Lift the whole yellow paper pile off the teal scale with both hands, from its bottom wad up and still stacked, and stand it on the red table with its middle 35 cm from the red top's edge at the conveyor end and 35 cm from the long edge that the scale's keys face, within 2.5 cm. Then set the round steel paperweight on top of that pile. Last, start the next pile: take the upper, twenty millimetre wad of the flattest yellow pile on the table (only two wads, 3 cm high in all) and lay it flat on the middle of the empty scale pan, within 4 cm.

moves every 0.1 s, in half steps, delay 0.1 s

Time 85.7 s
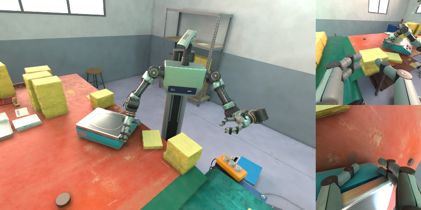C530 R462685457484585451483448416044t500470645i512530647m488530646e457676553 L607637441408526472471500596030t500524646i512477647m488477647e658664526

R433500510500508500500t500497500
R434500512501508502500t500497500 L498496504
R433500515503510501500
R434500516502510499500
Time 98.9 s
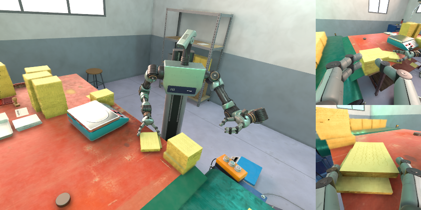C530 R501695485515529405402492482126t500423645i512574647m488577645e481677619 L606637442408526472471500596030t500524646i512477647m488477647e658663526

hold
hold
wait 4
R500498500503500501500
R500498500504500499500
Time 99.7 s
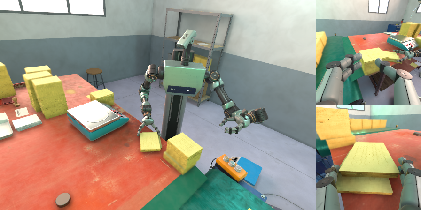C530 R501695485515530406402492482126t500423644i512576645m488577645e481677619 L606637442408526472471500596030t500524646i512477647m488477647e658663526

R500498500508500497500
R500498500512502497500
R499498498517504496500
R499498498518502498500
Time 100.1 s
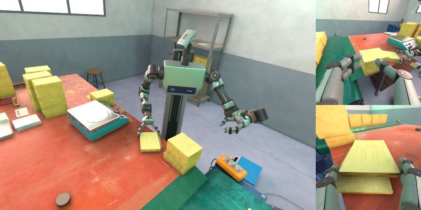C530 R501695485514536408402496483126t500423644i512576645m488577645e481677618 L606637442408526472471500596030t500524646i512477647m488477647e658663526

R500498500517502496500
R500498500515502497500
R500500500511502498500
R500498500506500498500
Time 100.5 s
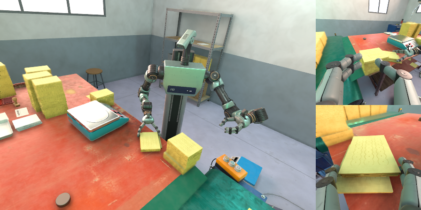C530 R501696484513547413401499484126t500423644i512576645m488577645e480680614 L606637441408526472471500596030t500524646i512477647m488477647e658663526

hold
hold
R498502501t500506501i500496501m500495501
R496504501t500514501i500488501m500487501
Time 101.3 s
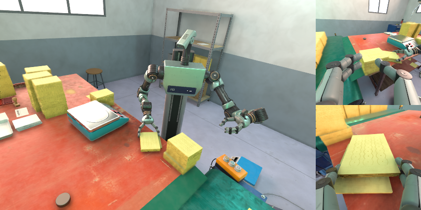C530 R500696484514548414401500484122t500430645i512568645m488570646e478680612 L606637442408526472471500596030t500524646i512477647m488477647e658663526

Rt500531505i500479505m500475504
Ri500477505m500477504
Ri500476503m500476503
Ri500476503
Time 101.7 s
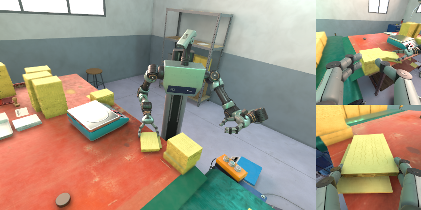C530 R500696484514548413401500484110t500438648i512566648m488565648e478680612 L606637442408526472471500596030t500524646i512477647m488477647e658663526

Rt500523501i500477502m500477502
hold
R500498500t500523500i500477502m500478502
R500496500
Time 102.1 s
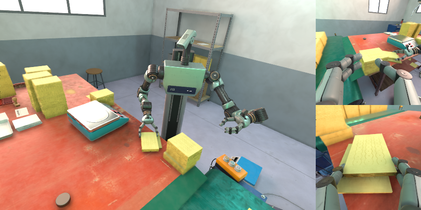C530 R500696484514548413401500484102t500442648i512561648m488561648e478680612 L606637442408526472471500596030t500524646i512477647m488477647e658663526

R501490497t500523499i500477501m500478501
R501482494
R501478494
R499480496
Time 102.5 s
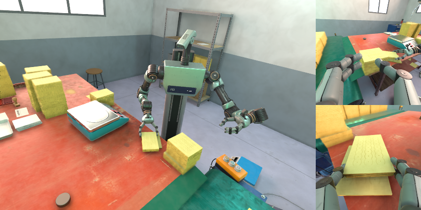C530 R500694483514548414401500484098t500443647i512558648m488558648e478680611 L606637441408526472471500596030t500524646i512477647m488477647e658663526

R501486497
R501490497i500481501m500483501
Rt500520501i500482501m500484501
Rt500518501i500484501m500485501
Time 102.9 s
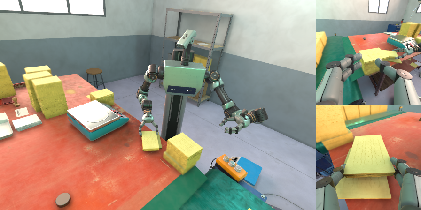C530 R501691482514548414401500484097t500444647i512558648m488557648e477681609 L606637442408526472471500596030t500524646i512477647m488477647e658663526

R499498503t500517501m500486501
Rt500516501i500485501m500487501
Rt500515501i500486501m500487501
R501494497m500488501
R501490490t500514501i500486501
R500486478500502500500
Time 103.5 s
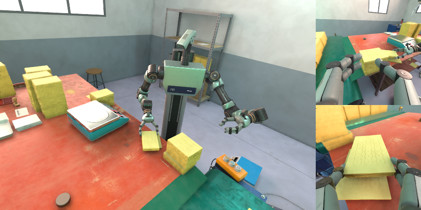C530 R501691482514548414401500484099t500443647i512559648m488558648e477682608 L606637442408526472471500596030t500524646i512477647m488477647e658663526

R499482469
R495474456500504500500
R486470442500508500500
R475468428500512500500t500516501i500485501m500487501
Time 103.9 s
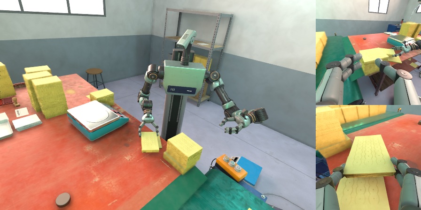C530 R500687473512549413401500487099t500442647i512559648m488558648e480686600 L606637442408526472471500596030t500524646i512477647m488477647e658663526

R466468422500514500500
R458468417498516501500
R453468413498518501500
R450468413500520500500
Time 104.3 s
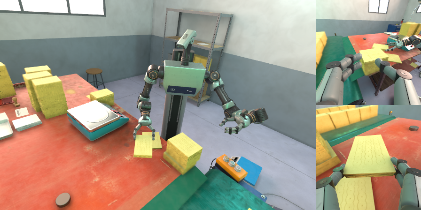C530 R492680456502549413400500498099t500442647i512559648m488558648e481690579 L606637441408526472471500596030t500524646i512477647m488477647e658663526

R450468413500520500500
R451466410498520501500
R450468413498520501500
R449468411498520501500
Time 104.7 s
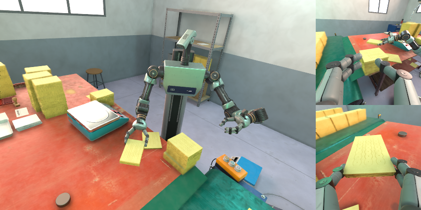C530 R481674436489549413401500512099t500442647i512559648m488558648e482688557 L606637441408526472471500596030t500524646i512477647m488477647e658663526

R450470413500520500500
R452468412500520500500
R452468412498520501500
R452470412498520501500
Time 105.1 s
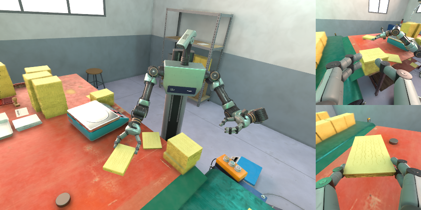C530 R470667417477549416404500527099t500442647i512559648m488558648e483680537 L606637441408526472471500596030t500524646i512477647m488477647e658663526

R452470412497520499500
R452468412500520500500
R453468413500520500500
R457472423498518501500
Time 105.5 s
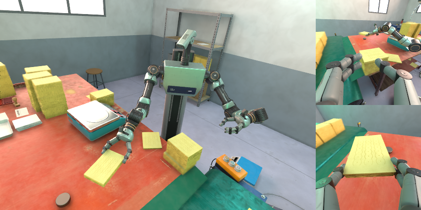C530 R459661397465549420409500541099t500442647i512559648m488558648e485667519 L606637441408526472471500596030t500524646i512477647m488477647e658663526

R461476430498516501500
R465478439498514501500
R473482451498510501500
R478486459498508501500
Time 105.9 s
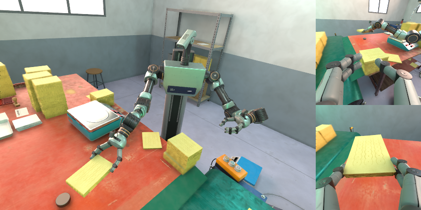C530 R451656382455549425414500551099t500442647i512559648m488558648e487648505 L606637441408526472471500596030t500524646i512477647m488477647e658663526

R484488472500506500500
R489490483500504500500
hold
hold
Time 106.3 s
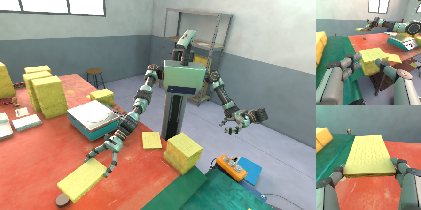C530 R447654376452549427416500555099t500442647i512559648m488558648e487629498 L606637441408526472471500596030t500524646i512477647m488477647e658663526

hold
hold
hold
R501498504
R501504504e501498497 L499506503e495508496
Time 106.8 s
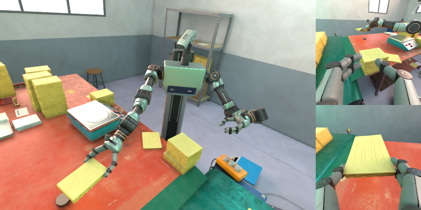C530 R447655376452549427416500554099t500442647i512559648m488558648e487628498 L606637441408526472471500596030t500524646i512477647m488477647e658663526

R502514506e502514499 L499518503e495520496
R500532507e500532500 L499530503e497532495
R499542506e502536499 L499540503e496540498
R499550506e502538499 L499550503e496546501
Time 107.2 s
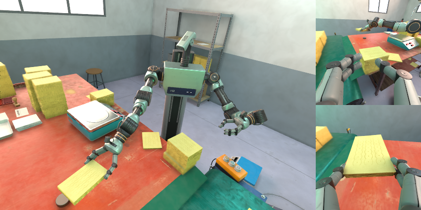C530 R448659376452549427416500554099t500442647i512559648m488558648e487631498 L606641442408526472471500596030t500524646i512477647m488477647e658667526

R500548507e502538499 L499550503e496546501
R502538506e502534499 L501542502e496540498
R502534506e502534499 L499536503e497538495
R502534506e502536499 L499536503e497540495
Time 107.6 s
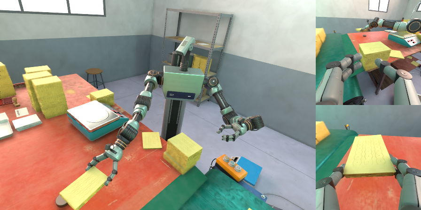C530 R447669376452549427416500555099t500442647i512559648m488558648e487640498 L606652441408526472471500596030t500524646i512477647m488477647e658677527

R500536507e500538500 L499538503e497540495
R499536506e500536500 L499536503e498540497
R499538506e500536500 L499538503e498540497
R500536507e502536499 L501538502e498540497
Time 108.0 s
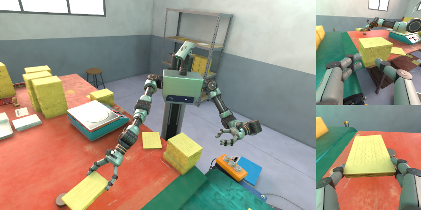C530 R447678376452549427416500554099t500442647i512559648m488558648e487649498 L606660441408526472471500596030t500524646i512477647m488477647e658685527

R500536507e502536499 L501538502e498538497
R501532504e502534499 L499534503e497538495
R502538506e502538499 L499538503e497542495
R502536506e502538499 L499536503e497540495
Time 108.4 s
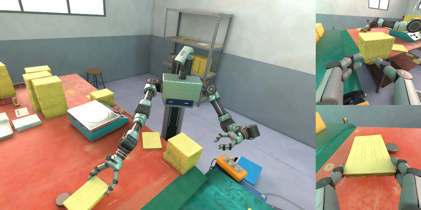C530 R447686376452549427416500555099t500442647i512559648m488558648e487657498 L606669441408526472471500596030t500524646i512477647m488477647e658694527

R502528506e500536500 L499528503e497536492
R499512506e500526500 L499514503e497526492
hold
hold
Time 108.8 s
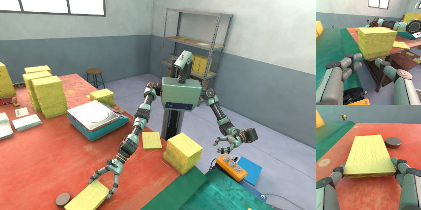C530 R448693376452549427416500554099t500442647i512559648m488558648e487665498 L606675442408526472471500596030t500524646i512477647m488477647e658702526

hold
hold
hold
R499502506
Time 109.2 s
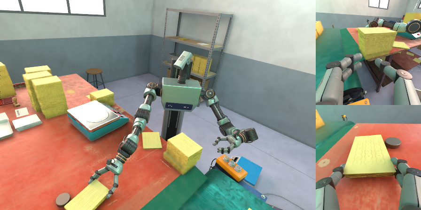C530 R447692376452549427416500554099t500442647i512559648m488558648e487665498 L606675442408526472471500596030t500524646i512477647m488477647e658702526

R497502507
R491504508500502500500
R487506509
R485506510500502500500
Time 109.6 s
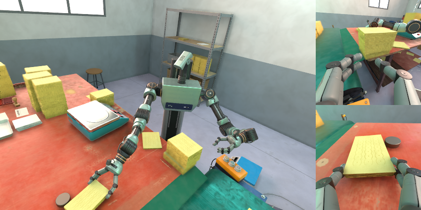C530 R446694376452549427416500555099t500442647i512559648m488558648e487665498 L606675442408526472471500596030t500524646i512477647m488477647e658702526

R483508511502502499500
R480504513502504499500
R475498516499506498500
R467498519500510500500
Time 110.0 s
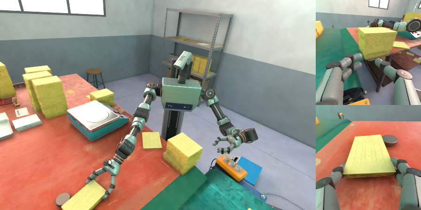C530 R443695377451550428417500556099t500442647i512559648m488558648e486663498 L606675442408526472471500596030t500524646i512477647m488477647e658702526

R462500522500512500500
R463496524500512500500i500487501m500489501 L499498503
R463500527500514500500
R461498528498516501500t500516501
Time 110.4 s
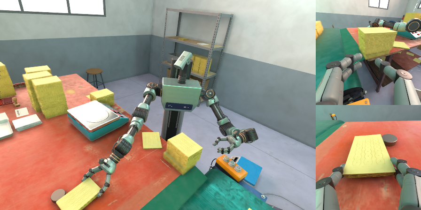C530 R436696380446550432421500562099t500442647i512558648m488558648e483664498 L606675442408526472471500596030t500524646i512477647m488477647e658702526

R461498528500516500500m500490501
R463498527500514500500t500515501
R465498527500514500500i500488501
R468498528500514500500
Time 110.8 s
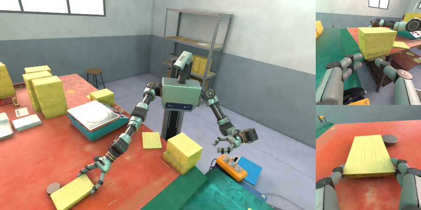C530 R427695384440550437428500570099t500442646i512558648m488558648e481664499 L606675442408526472471500596030t500524646i512477647m488477647e658702526

R471496526500514500500
R480498520500510500500
R487498516500506500500
hold
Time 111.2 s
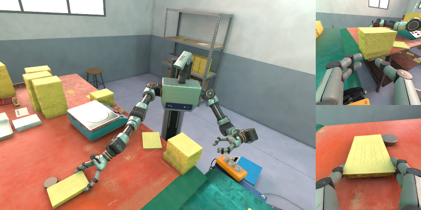C530 R421696388435550443434500575100t500441646i512558648m488558648e479663499 L606675442408526472471500596030t500524646i512477647m488477647e658702526

hold
R501496509
hold
R502496506498502501500
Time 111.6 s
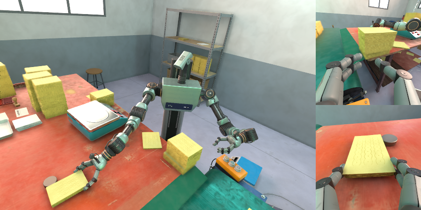C530 R420696389434550443435500576100t500441646i512559648m488558648e479664499 L606675442408526472471500596030t500524646i512477647m488477647e658702526

R502496506
hold
hold
hold
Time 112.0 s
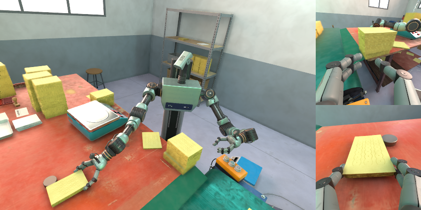C530 R420696389434549444435500576100t500441646i512559648m488558648e479664499 L606675442408526472471500596030t500524646i512477647m488477647e658702526

hold
R497496509500502500500
R492498513500504500500
R480498520500510500500
R471496529500514500500
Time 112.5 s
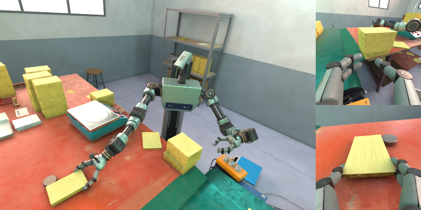C530 R419696389433549445436500577100t500441646i512559648m488558648e479664499 L607675442408526472471500596030t500524646i512477647m488477647e658702526

R465496535500516500500
R463498538500518500500
R462498541500520500500
R467498541500520500500
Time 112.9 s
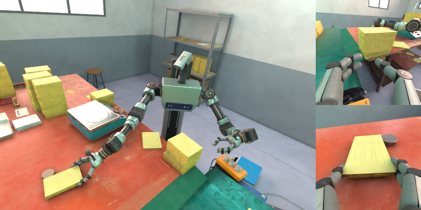C530 R411696396427550453446500584100t500441646i512559648m488558648e477664500 L606675442408526472471500596030t500524646i512477647m488477647e658702526

R467496541500520500500
R468498542500520500500
R466498543500522500500
R469498544500522500500
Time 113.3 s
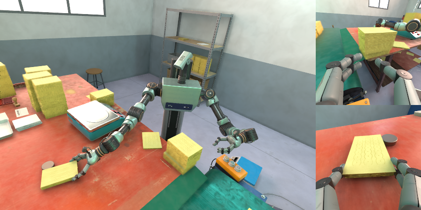C530 R404696403421550463458500591100t500441646i512559648m488558648e475665501 L606675442408526472471500596030t500524646i512477647m488477647e658702526

R471496547500522500500
R473498546500520500500
R471498547500522500500
R474496548498522501500
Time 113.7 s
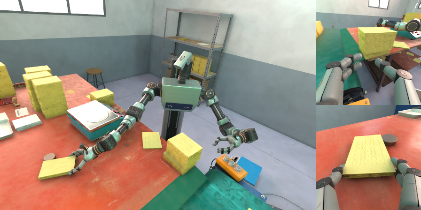C530 R397696412417550475472500596100t500441646i512559648m488558648e473665501 L606675442408526472471500596030t500524646i512477647m488477647e658702526

R477496549500522500500
R478500547500522500500
R480498546500522500500
R483496544500520500500
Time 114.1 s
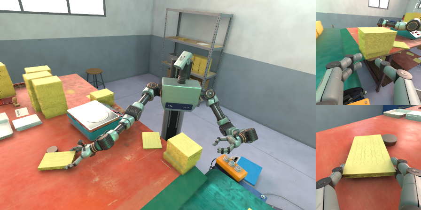C530 R391696421414550488487500599100t500441646i512559648m488558648e471664502 L606675442408526472471500596030t500524646i512477647m488477647e658702526

R487498539501516502500
R491498534500514500500
R496496527500510500500
R499496520500508500500
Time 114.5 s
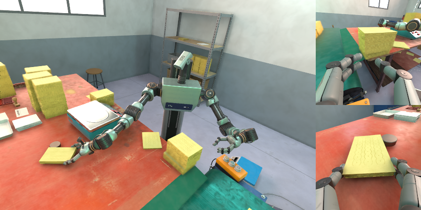C530 R388696427413550498498500600100t500441646i512559648m488558648e469665503 L606675442408526472471500596030t500524646i512477647m488477647e658702526

R504494509
R509490503498500501500
R517484496499498503500
R521484491
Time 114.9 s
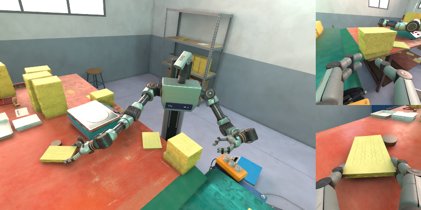C530 R389695428413549499499500600100t500441646i512559648m488558648e469666503 L606675442408526472471500596030t500524646i512477647m488477647e658702526

R519480492498498501500
R513486498
R507494503501498502500
hold
